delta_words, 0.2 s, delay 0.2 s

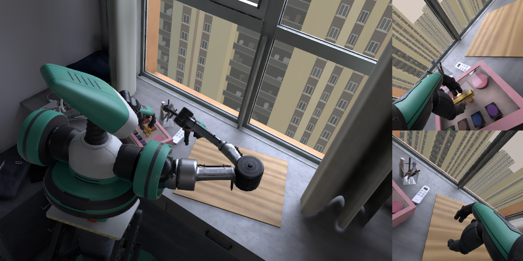R 109 1012 1059, 0 100 0, 63 0 77, 50, tips 15 14 125, 24 79 126, 7 79 125, -10 40 66, -21 39 60. L -105 1120 1231, 1 100 0, -81 0 -59, 24, tips 15 -27 124, 24 -66 125, 6 -67 125, -10 -40 66, -21 -39 60. Base. Camera 2046, 8 67 74, 99 -13 0

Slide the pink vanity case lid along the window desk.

R right 0 close 1t500501500i500499500m500500500r500500499l500500500 L down 8 tipaway 0 close 2t500498500i500503500m500502500r500500501l500500501 B500500500
